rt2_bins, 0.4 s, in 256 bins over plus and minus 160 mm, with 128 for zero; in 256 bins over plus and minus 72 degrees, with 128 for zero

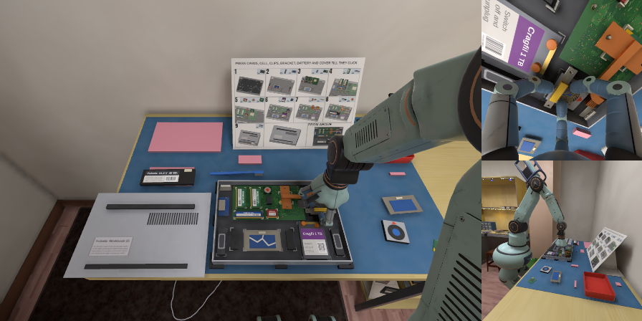R 358 -17 25, -1 -1 -100, 100 -1 -1, 30, tips 0 -23 133, 20 11 133, -20 12 132. Base. Head 0 52. Camera 50 210 648, 62 0 -79, 0 -100 0

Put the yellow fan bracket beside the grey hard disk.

0 129 126 131 128 127 128 201 128 128 128 128 128 128 128 128 128 128 128 128 128 128
